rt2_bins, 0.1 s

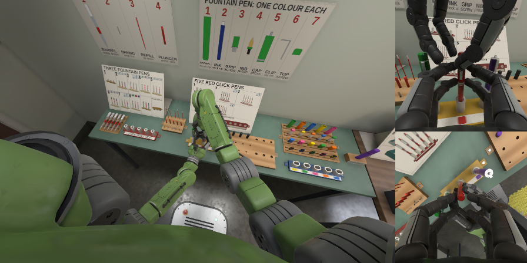R 508 82 149, 0 0 -100, -61 -79 0, 22, tips 18 -20 146, 18 19 146, -18 18 146, -18 -18 146. L 519 72 102, 99 -15 -2, -15 -99 0, 10, tips 19 14 146, 18 -13 146, -18 -13 146, -18 14 146. Base. Camera 99 16 840, 51 11 -86, 22 -98 0

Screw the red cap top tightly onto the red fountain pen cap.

0 127 126 128 128 128 169 210 128 128 128 128 128 128 128 128 128 128 128 128 128 128 128 128 128 128 255 128 128 128 128 128 128 128 128 128 128 128 128 128 128 128
